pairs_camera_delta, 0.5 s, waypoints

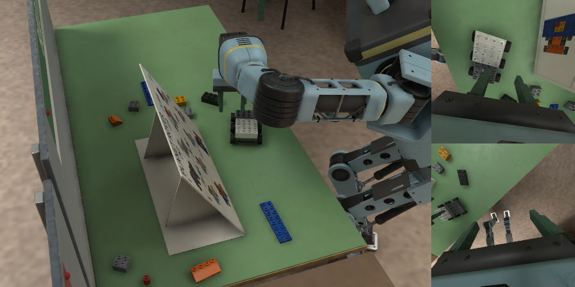R 148 -420 1491, -1 73 69, 20 -67 71, 110. L 47 -106 1411, 0 72 69, -100 1 -1, 52. Base. Camera 981, 1 -73 -69

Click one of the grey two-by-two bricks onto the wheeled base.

R: position x=+0 y=+0 z=+0 | L: position x=-140 y=-17 z=+79 rotation rx=-0.2 ry=-7.0 rz=-6.0 grip=-2
